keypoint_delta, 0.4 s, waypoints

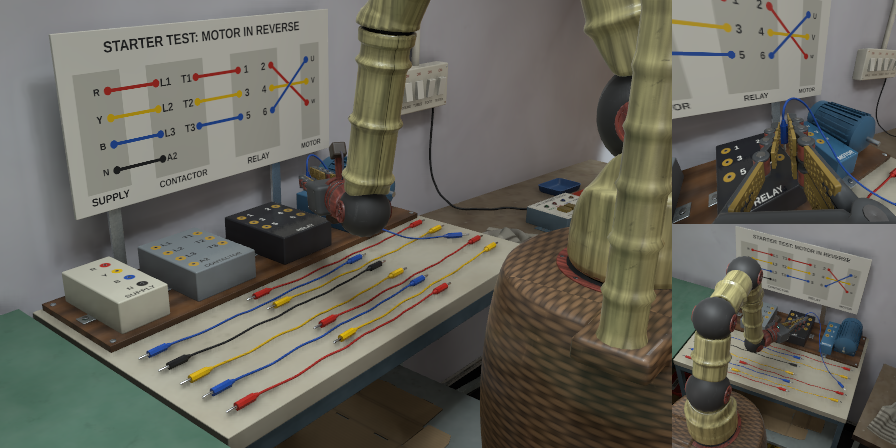R -51 412 1320, -33 11 94, 94 -4 34, 11. Base. Camera 561, 0 35 93, 100 1 0

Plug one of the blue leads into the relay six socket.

R492526527492489494470491490 B500500500
